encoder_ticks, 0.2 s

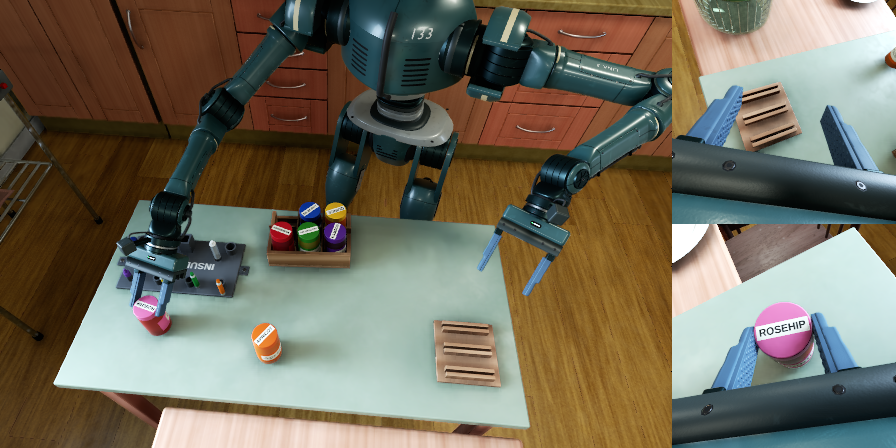R joints 52 26 -44 55 -144 42 16, 730 -270 90, 74 6 -67, 9 -100 0, 51. L joints 99 98 -109 130 -125 39 37, 443 366 230, 75 -14 -64, -18 -98 0, 76. Torso joints 435. Base. Camera 934 245 909, -55 -24 -80, -42 91 1
2637,2340,1545,2677,407,2531,2231,51,3180,3166,810,3532,631,2496,2464,76,435,0,0,2048

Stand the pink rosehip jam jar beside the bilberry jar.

2642,2347,1547,2695,412,2547,2231,41,3180,3168,810,3532,631,2495,2464,76,435,0,0,2048
